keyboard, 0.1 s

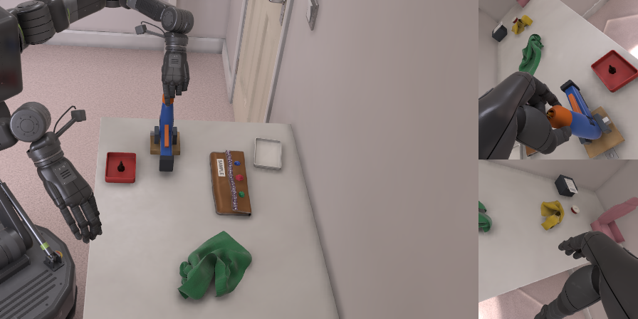R -206 1014 917, 0 100 0, 78 0 -63, 96, tips 15 -12 123, 21 106 124, 4 106 125, -13 107 122, -28 104 102. L -60 1134 1511, 0 100 0, -6 0 100, 15, tips 15 -26 124, 15 -67 125, 6 -45 63, -10 -43 56, -22 -42 51. Base. Camera 1316, 9 66 74, 99 -13 0

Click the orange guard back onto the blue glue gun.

R> d1 L> d1 r2 index 0 -1 0
